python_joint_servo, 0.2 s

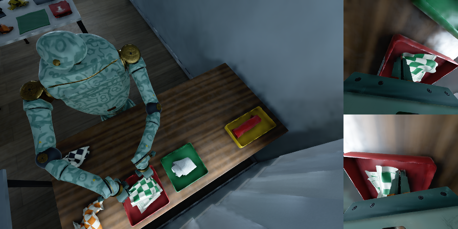R joints 88 17 -93 56 -120 74 98, 666 -113 32, 22 14 -97, -94 -22 -24, 3. L joints 67 1 -53 60 68 -98 -5, 637 14 35, 26 -15 -96, 95 23 22, 3. Torso joints 255. Base. Camera 763 118 1005, -37 21 -91, 50 87 0
right.servo_j([1.534, 0.290, -1.619, 0.984, -2.100, 1.287, 1.703])
right.gripper.move(0.003)
left.servo_j([1.175, 0.025, -0.917, 1.047, 1.195, -1.714, -0.081])
left.gripper.move(0.003)
torso.move(0.255)
base.move(0.000, 0.000, 0.000)

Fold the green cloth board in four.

right.servo_j([1.576, 0.340, -1.619, 1.101, -2.144, 1.304, 1.808])
right.gripper.move(0.000)
left.servo_j([1.187, 0.054, -0.918, 1.141, 1.184, -1.746, -0.069])
left.gripper.move(0.000)
